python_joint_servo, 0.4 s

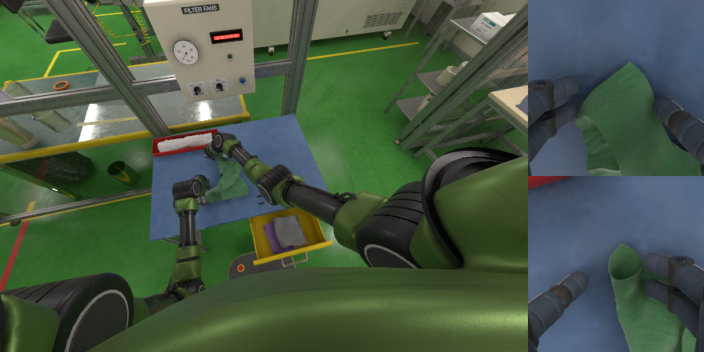R joints -25 38 40 37 -46 100, 691 102 822, 28 0 -96, -16 -99 -5, 44, tips 0 -31 146, 12 30 147, -12 30 146. L joints -4 -7 105 9 -59 166, 484 180 820, 0 0 -100, 96 -27 0, 59, tips 0 39 145, 12 -38 147, -12 -38 147. Torso joints 667. Base. Camera 96 -14 1654, 45 -11 -88, -23 -97 0
right.servo_j([-0.441, 0.672, 0.697, 0.652, -0.806, 1.754])
right.gripper.move(0.044)
right.move_thumb(0.000, -0.031, 0.146)
right.move_index(0.012, 0.030, 0.147)
right.move_middle(-0.012, 0.030, 0.146)
left.servo_j([-0.066, -0.126, 1.840, 0.154, -1.030, 2.903])
left.gripper.move(0.059)
left.move_thumb(0.000, 0.039, 0.145)
left.move_index(0.012, -0.038, 0.147)
left.move_middle(-0.012, -0.038, 0.147)
torso.move(0.667)
base.move(0.000, 0.000, 0.000)

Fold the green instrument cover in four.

right.servo_j([-0.440, 0.671, 0.695, 0.658, -0.804, 1.749])
right.gripper.move(0.035)
right.move_thumb(0.000, -0.026, 0.146)
right.move_index(0.012, 0.024, 0.147)
right.move_middle(-0.012, 0.026, 0.147)
left.servo_j([-0.074, -0.130, 1.843, 0.151, -1.022, 2.909])
left.gripper.move(0.050)
left.move_thumb(0.000, 0.034, 0.145)
left.move_index(0.012, -0.033, 0.147)
left.move_middle(-0.012, -0.033, 0.147)
